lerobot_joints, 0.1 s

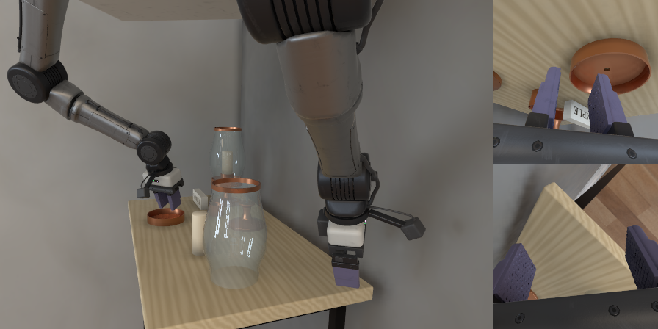R joints -62 -6 11 117 2 -31 92, 35 -301 92, 39 -16 -91, -89 18 -41, 94. L joints 37 39 -98 101 15 -55 73, 347 161 75, 31 -10 -94, 30 95 0, 32. Torso joints 643. Base. Camera -573 -208 351, 97 16 -16, 16 -99 2
{"right_j1.pos": -61.7, "right_j2.pos": -5.7, "right_j3.pos": 11.0, "right_j4.pos": 117.1, "right_j5.pos": 2.4, "right_j6.pos": -31.1, "right_j7.pos": 92.0, "right_grip.pos": 100, "left_j1.pos": 36.9, "left_j2.pos": 39.1, "left_j3.pos": -98.5, "left_j4.pos": 100.8, "left_j5.pos": 15.1, "left_j6.pos": -55.0, "left_j7.pos": 72.6, "left_grip.pos": 34, "t1.pos": 643.5, "forward.pos": 0.0, "left.pos": 0.0, "turn_left.pos": 0.0}

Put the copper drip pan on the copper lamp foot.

{"right_j1.pos": -61.7, "right_j2.pos": -5.7, "right_j3.pos": 11.0, "right_j4.pos": 117.1, "right_j5.pos": 2.4, "right_j6.pos": -31.2, "right_j7.pos": 92.0, "right_grip.pos": 100, "left_j1.pos": 37.0, "left_j2.pos": 38.6, "left_j3.pos": -98.4, "left_j4.pos": 99.8, "left_j5.pos": 15.4, "left_j6.pos": -54.6, "left_j7.pos": 72.4, "left_grip.pos": 34, "t1.pos": 643.4, "forward.pos": 0.0, "left.pos": 0.0, "turn_left.pos": 0.0}
